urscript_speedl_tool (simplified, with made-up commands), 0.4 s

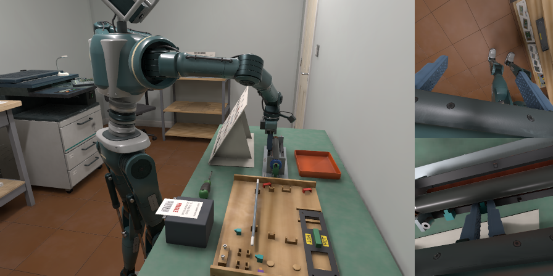R 266 472 1153, 0 100 0, -21 0 -98, 12. L -266 261 1644, 0 100 0, 62 0 -78, 110. Base. Camera 532, 0 35 94, 100 1 0

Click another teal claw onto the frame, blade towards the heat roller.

right: speedl(in_tool([0.000, 0.000, -0.001, 0.00, 0.00, 0.00]), a=5)
right: rq_move(191)
left: speedl(in_tool([0.000, 0.000, 0.000, 0.00, 0.00, 0.00]), a=5)
left: rq_move(0)
set_base([0.000, 0.000, 0.000])
